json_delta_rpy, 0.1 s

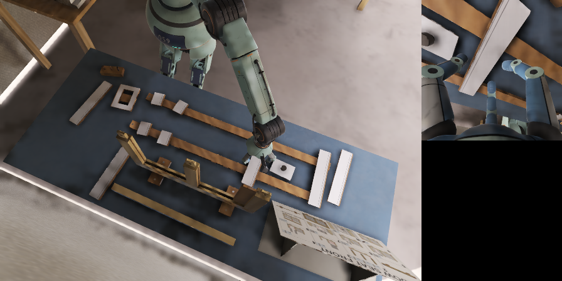R 402 513 56, 0 0 -100, -3 -100 0, 61, tips 0 -56 147, 26 15 147, -26 15 146. Base. Camera 793 458 1026, -36 -12 -92, -38 92 3

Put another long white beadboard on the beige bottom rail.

{"arm": {"position": {"x": 0.2, "y": -0.9, "z": -8.3}, "rotation": {"roll": -0.3, "pitch": -0.1, "yaw": 0.0}}}
